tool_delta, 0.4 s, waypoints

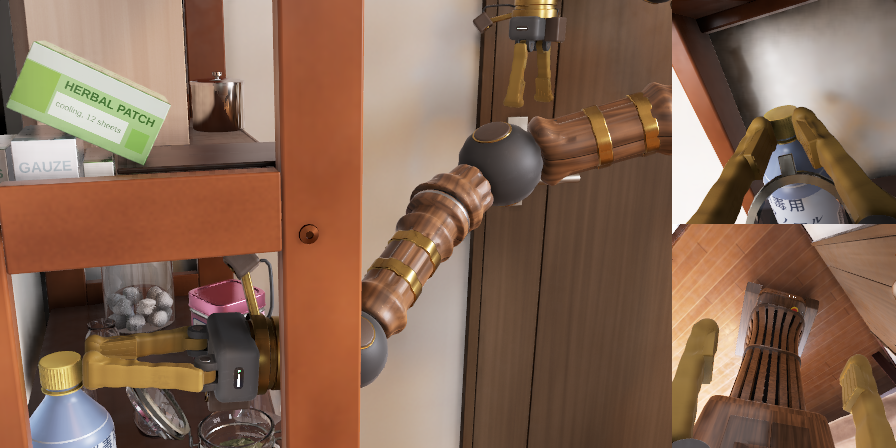R 307 97 1137, 0 100 0, 62 0 78, 100. L -190 258 528, -96 -8 -27, -27 0 96, 16. Camera 429, 0 26 97, 100 0 0

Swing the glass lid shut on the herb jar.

R500500500500500500500 L498500501500497500500
